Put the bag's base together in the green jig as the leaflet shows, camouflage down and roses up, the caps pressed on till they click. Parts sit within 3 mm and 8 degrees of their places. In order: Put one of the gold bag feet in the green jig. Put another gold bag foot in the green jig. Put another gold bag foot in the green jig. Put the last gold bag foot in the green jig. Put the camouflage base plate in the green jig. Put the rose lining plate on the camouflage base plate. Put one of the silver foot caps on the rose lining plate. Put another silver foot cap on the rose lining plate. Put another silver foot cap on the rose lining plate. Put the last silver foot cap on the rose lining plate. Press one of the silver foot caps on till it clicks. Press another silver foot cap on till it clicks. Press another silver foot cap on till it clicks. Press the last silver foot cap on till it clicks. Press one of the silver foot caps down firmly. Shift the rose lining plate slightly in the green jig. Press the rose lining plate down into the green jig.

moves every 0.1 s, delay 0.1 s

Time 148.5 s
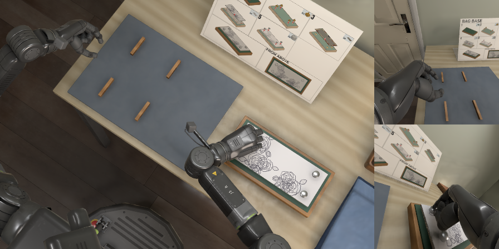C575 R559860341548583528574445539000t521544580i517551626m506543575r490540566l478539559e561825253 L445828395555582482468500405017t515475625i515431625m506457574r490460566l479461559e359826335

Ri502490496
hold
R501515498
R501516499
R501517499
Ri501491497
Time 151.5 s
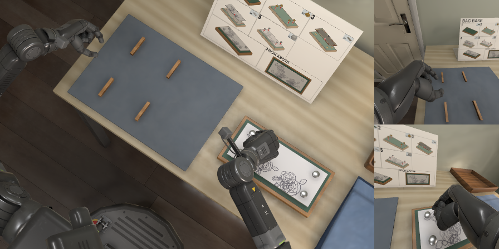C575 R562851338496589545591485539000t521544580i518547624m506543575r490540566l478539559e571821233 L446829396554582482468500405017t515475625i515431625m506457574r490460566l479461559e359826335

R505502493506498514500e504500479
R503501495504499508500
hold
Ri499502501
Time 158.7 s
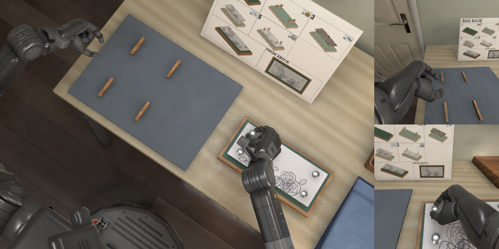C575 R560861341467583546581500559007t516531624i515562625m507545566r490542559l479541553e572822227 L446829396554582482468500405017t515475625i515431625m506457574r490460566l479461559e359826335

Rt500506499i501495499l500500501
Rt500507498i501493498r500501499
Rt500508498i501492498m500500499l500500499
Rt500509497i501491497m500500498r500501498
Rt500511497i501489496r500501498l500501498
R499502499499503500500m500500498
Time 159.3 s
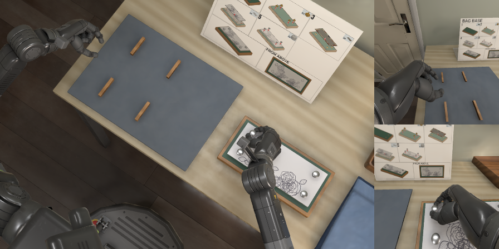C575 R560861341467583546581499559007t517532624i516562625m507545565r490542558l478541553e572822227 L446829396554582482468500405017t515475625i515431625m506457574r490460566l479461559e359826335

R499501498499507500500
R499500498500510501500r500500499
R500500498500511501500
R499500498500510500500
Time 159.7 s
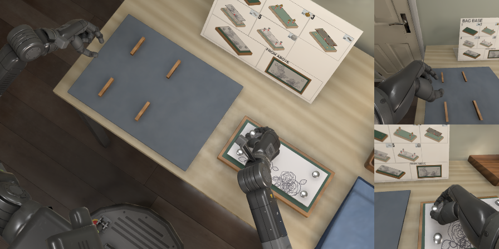C575 R560861341471583548586500552006t516532624i515561625m507545563r490543557l478542552e571824228 L446829396554582482468500405017t515475625i515431625m506457574r490460566l479461559e359826335

R499501499500508500500t501509498i501492498l500500499
R500501499500505500500t501505499i501495499
R500500499t501504499i501496499m500500501r500500501l501499501
R500500499m500500502r500499502l501499502
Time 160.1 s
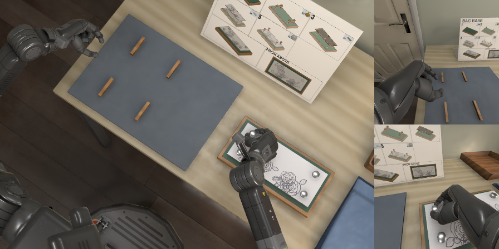C575 R560862341476583551591500542006t516532624i515562625m507545563r490543556l478542551e569826230 L446829396554582482468500405017t515475625i515431625m506457574r490460566l479461559e359826335

Rt500504499m499500503
Rr500499502l500500502
hold
hold
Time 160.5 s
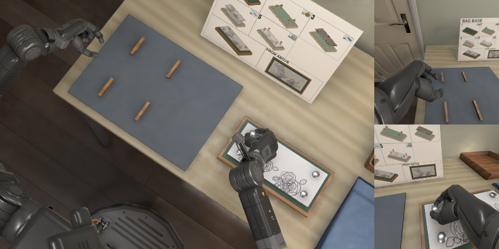C575 R560862341477583551591500541007t516532624i516563625m506544566r490542559l478541553e569827230 L446829396554582482468500405017t515475625i515431625m506457574r490460566l479461559e359826335

hold
Rt500502499i500497499
Rt500501500i500499500
Rt500499500i500501500
Rt500498500i500502500
Rt500497500i500502500
Rt500497500i500503500
Rt500495500i500505500
Ri500505500
Rt500496500i500504500
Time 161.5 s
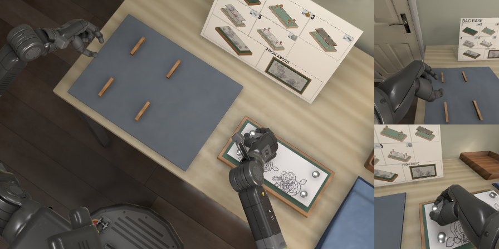C575 R560862341477583551591500541012t517528624i516566625m506545566r490541559l478541554e569827230 L446829396554582482468500405017t515475625i515431625m506457574r490460566l479461559e359826335

hold
R501496498 L505500496
R501486497t498499500i499502500m500499508r500499507l501498506 L518503491500501500500
R503479495500499498500t499504500i500497500m500499507r500499506l501498505 L532506485500502500500
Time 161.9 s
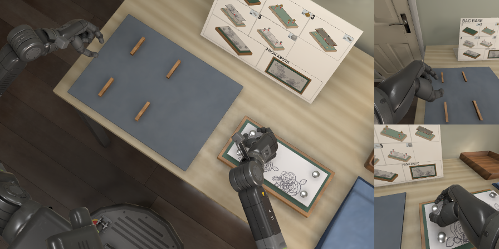C575 R560862341477583551591500541017t517525624i516570625m506545566r490541559l478541554e569827230 L446829395554582482468500405017t515475625i515431625m506457574r490460566l479461559e359826335

R505482495500497494500t499509498i500492498m500500502r500500502l501499501 L542509480500503500500
R506488494500494490500t499500500i499499500m500500503r500500502l500500502e506489495 L548511477501503500500
R505492495499491486500m500500502 L549511476501503500500
R505495495499490484500m500500502l500500502 L550511476500503500500
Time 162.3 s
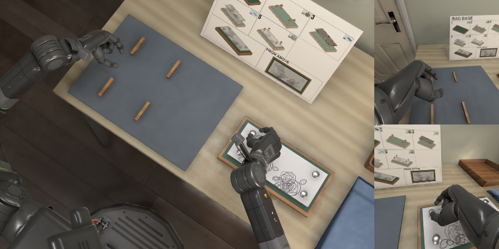C575 R562855340481585550589493545009t515530623i516565624m506544571r490541564l479539557e571823228 L463833388554582480465500406017t515475625i515431625m506457574r490460566l479461559e369831338

R506497495499491484500m500500501 L550511476500503500500
R506497494500490483500 L550511476500504500500
R506498494500490483500m500500501 L549511476500504500500
R506498494500490484500 L550511476500503500500
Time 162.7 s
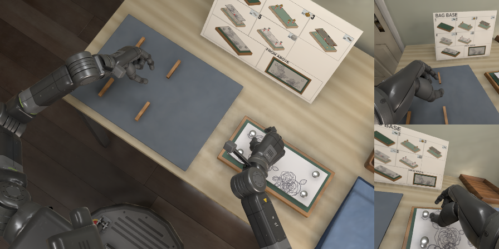C575 R565854338495588547577474558016t514525624i515569625m506543574r490540566l479539560e573820225 L484838378552582477460500408017t515475625i515431625m506457574r490460566l479461559e384838341

R505498495499490484500i500499500 L550511476501503500500
R505498494499491484500 L548511477501503499500
R505498494500491483500 L549511477500503499500
R505499494500491484500 L549511477500503500500
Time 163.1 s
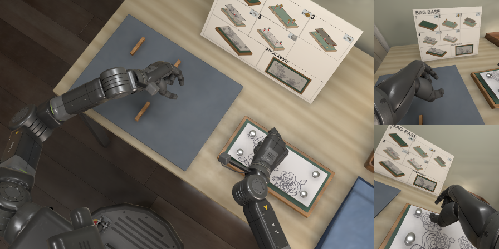C575 R568854335510588546560458568016t514525624i515569625m506543574r490540566l479539560e574819221 L505843368551582475455500411017t515475625i515431625m506457574r490460566l479461559e402843340

R505499495499490484500e503493491 L549511476500503500500
R504499496499492487500 L549511477500503500500
R502498498500496493500 L548512477500503500500
L549512477500503499500
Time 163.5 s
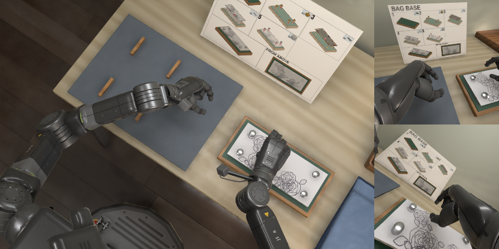C575 R571853334523585547540447575016t514525624i515569625m506543574r490540566l479539560e575817217 L526848359549582472451499413017t515475625i515431625m506457574r490460566l479461559e420844337

L548512477500503499500e539496488
L544510479501503499500e535493489
L536508483
L525505488500501499500
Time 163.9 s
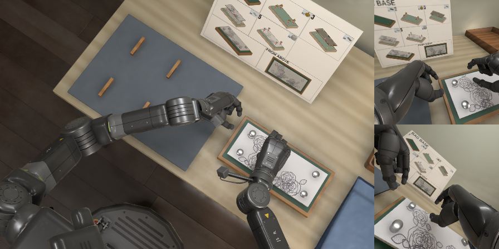C575 R571854333524585548538447575016t514525624i515569625m506543574r490540566l479539560e575817217 L547854349548582470447500415017t515475625i515431625m506457574r490460566l479461559e437843332

L510502495
L501499499500500500500
hold
hold
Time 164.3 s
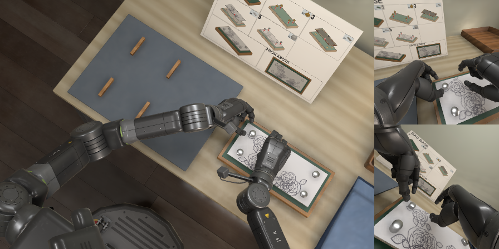C575 R571853333524585548538447575016t514525624i515569625m506543574r490540566l479539560e575817217 L554856346548582469446500416017t515475625i515431625m506457574r490460566l479461559e442842330

hold
hold
L498499501
R498498500 L497499501
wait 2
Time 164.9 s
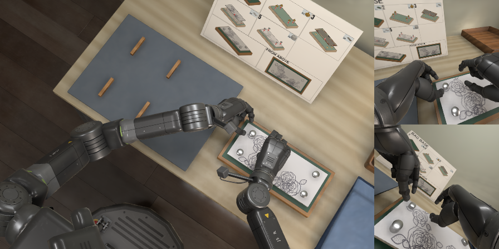C575 R571853333524585548538447575016t514525624i515569625m506543574r490540566l479539560e575817217 L554856346548582469446500416017t515475625i515431625m506457574r490460566l479461559e442842330

hold
Rt503500501i500502500
Rt523511499i500513501m499501512r500499504
Rt545530488i501540495m498521541r499504528l500499510
Rt549549472i504560481m497571548r495541553l494515536
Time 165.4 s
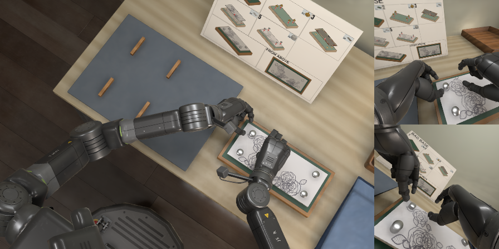C575 R571853333524585548538447575015t528530625i515577626m506543581r491539568l479539560e575817217 L554856346548582469446500416017t515475625i515431625m506457574r490460566l479461559e442842330

Rt528559458i510558473m499602519r489593535l484555542
Rt499553459i509533479m500585491r489594507l478580516
Rt488534473i508514488r499562483l484565494
Rt492514488i503502498m501510492r503516490l495530486
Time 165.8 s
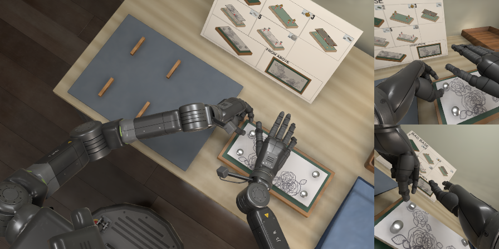C575 R571853333524585548538447575032t566595580i524639602m504643611r479629610l460602601e575817217 L554856346548582469446500416017t515475625i515431625m506457574r490460566l479461559e442842330

Rt496498503i496484514m500486509r503499501l501506495
Rt495481512i490452528m499441517r502465516l503486508
Rt486467514i491423525m501405490r505420502l509449511
Rt474457506i496426511m502416457r507412468l516425485
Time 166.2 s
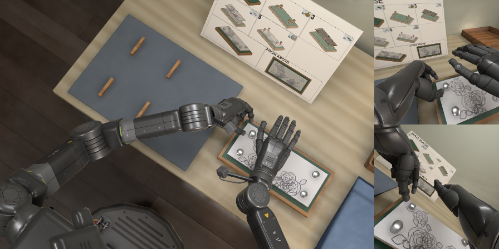C575 R571853333524585548538447575004t555592584i519612621m504610625r483617616l461609596e575817217 L554856346548582469446500416017t515475625i515431625m506457574r490460566l479461559e442842330

Rt470459495m498455452r505440451l515440463
Rt477472493i500489498m499488472r503480462l512473460
Rt489487496i500496499m501498492
Rt495497497m501499497r500499493l501500493
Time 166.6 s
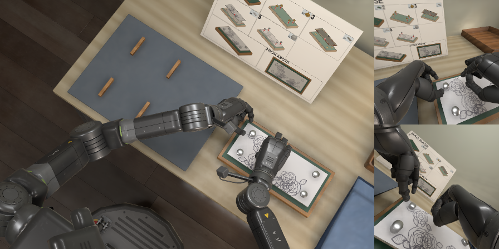C575 R571853333524585548538447575000t526547583i517552626m505545577r490540572l478539564e575817217 L554856346548582469446500416017t515475625i515431625m506457574r490460566l479461559e442842330

R498502500t498498499m501499497r500500495l500500497 L501500498
R498511500 L505505495
R498517500t499499499 L509509493
R499518499t498500499 L509511493
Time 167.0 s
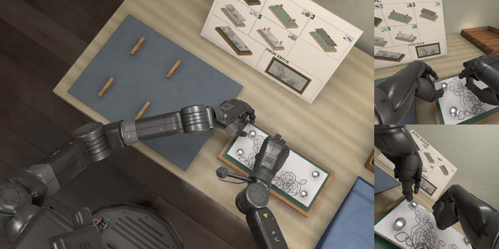C575 R571857333524585548538447575000t522544581i517549625m506544574r490540567l478539560e574818217 L555857345548582469446500416017t515475625i515431625m506457574r490460566l479461559e443842329

R499515499500499500500t499500499 L507509494t500494500i500504500
R498511500 L504508495i500505500
R499507500 L501506498t500494500
R499506500 Lt499495500i500505500
